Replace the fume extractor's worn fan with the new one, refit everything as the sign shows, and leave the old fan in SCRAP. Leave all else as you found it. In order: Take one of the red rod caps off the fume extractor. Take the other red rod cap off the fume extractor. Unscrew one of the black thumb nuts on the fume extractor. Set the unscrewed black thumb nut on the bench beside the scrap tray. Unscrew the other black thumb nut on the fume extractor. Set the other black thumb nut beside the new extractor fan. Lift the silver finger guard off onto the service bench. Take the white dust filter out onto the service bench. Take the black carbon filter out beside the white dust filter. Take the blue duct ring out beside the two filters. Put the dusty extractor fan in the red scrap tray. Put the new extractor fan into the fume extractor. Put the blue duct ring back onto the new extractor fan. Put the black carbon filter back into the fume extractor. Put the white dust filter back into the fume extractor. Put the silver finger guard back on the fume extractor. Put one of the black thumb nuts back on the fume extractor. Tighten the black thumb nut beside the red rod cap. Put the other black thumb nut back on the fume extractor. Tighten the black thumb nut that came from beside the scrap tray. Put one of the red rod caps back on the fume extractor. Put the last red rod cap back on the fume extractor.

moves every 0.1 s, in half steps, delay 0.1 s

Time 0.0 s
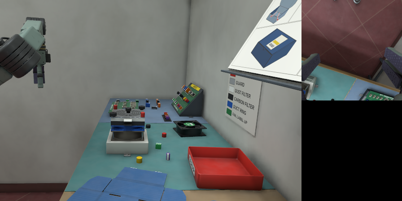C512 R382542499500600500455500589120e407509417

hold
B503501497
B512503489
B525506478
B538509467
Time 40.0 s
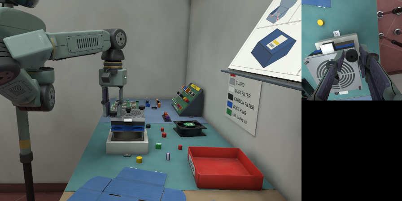C512 R469554449500600500400500510029e412511381

R500500500500388500500e515520497
R498500501500388500500e507508500
R498500501500386500492e504504499
R498500501500386500500e503502500
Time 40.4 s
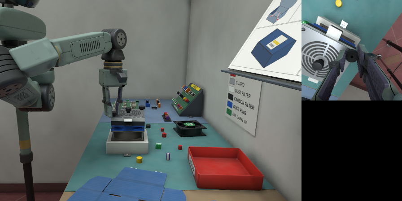C512 R469555449500600500422500438024e416517380

R498500501500388500500e500500500
R500500500500388500500e503504500
R499500498500388500500e503504500
R499500498500386500500e500500500
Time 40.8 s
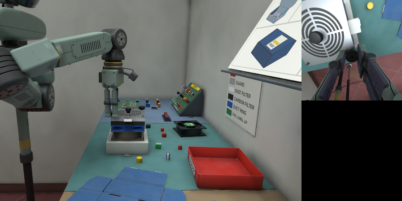C512 R469555449500600500492500400023e416517380

R499500498500388500500e494490502
R499500498500388500500e494492502
R499502498500388500500e500502500
R499502498500386500500e503508498
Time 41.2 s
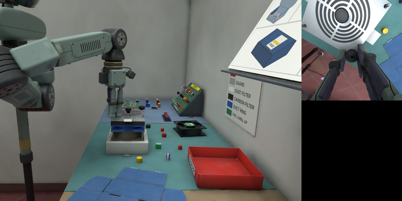C512 R469554449500600500567500426023e416517380

R499502498500386500500e500502500
R500502500500386500500e497498500
R502502499500388500500e502504499
R502502499500388500500e503506498
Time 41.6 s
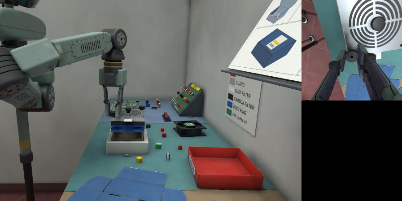C512 R469554449500600500600500499023e416517380

R502502499500388500500e499502498
R502502499500386500500e493492500
R502502499500388500500e493492500
R502502499500388500500e502502499
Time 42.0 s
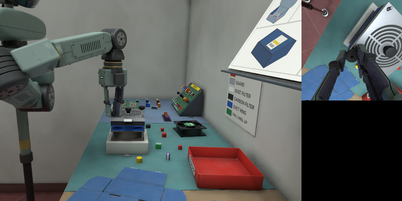C512 R469554449500600500569500572023e416517380

R502502499500386500500e503508498
R500502500500388500500e500502500
R501502502500388500500e512518496
R501502502500388500500e514520495
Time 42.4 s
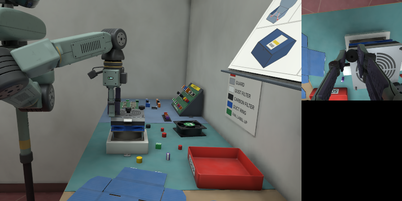C512 R469554449500600500494500600023e416517380

R501502502500396500500e519526496
R500502500500432500500
R500502500500474500500
hold
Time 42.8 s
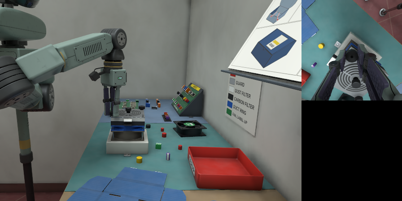C512 R469554449500600500433500574023e420522379

hold
R501502502500546500510e478468503
R501502502500592500509
R500502500500614500500e449430514
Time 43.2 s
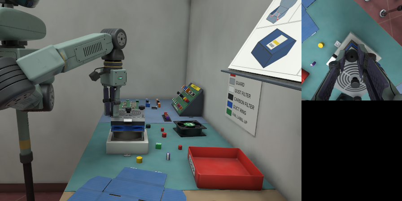C512 R469554449500600500439500579024e419520380

R500500500502614499500e461450511
R500498500502614499500e477472506
R500498500500612500500e496496501
R500496500500612500500e500502500
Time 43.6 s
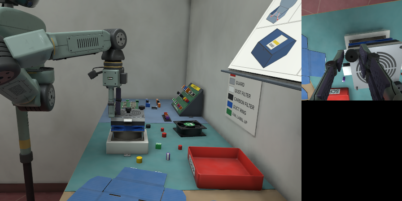C512 R469555449500600500518500598033e411510382

R500492500500612500500e502502499
R500494500500612500500e500498500
R500498500500612500500e503506498
R500500500500614500500e500500500
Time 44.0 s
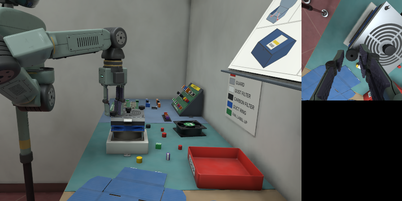C512 R469553449500600500584500555033e411510382

R500500500500612500500e496496501
R500500500500614500500e498498501
R500500500500612500500e505508497
R500500500500614500500e503506498
